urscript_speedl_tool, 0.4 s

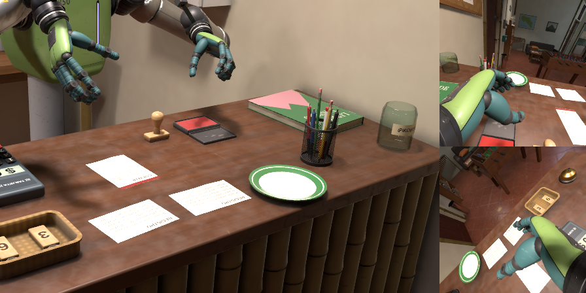R -202 384 1207, 84 54 6, -19 40 -90, 96, tips 15 -12 123, 21 106 124, 4 106 125, -13 107 122, -28 104 102. L 1 467 1546, -20 63 -75, -87 23 43, 60, tips 15 -10 125, 21 -85 126, 4 -85 125, -12 -86 122, -27 -88 109. Camera 644, 3 40 92, 100 -8 0

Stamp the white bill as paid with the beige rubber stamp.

speedl(in_tool([0.000, 0.000, 0.000, 0.00, 0.00, 0.00]), a=5) # right
rq_move(0) # right
set_thumb([0.000, 0.000, 0.000]) # right
set_index([0.000, 0.000, 0.000]) # right
set_middle([0.000, 0.000, 0.000]) # right
set_ring([0.000, 0.000, 0.000]) # right
set_little([0.000, 0.000, 0.000]) # right
speedl(in_tool([0.037, 0.103, 0.074, -0.46, -0.10, 0.52]), a=5) # left
rq_move(90) # left
set_thumb([0.000, 0.000, 0.000]) # left
set_index([0.000, 0.000, 0.000]) # left
set_middle([0.000, 0.000, 0.000]) # left
set_ring([0.000, 0.000, 0.000]) # left
set_little([0.000, 0.000, 0.000]) # left
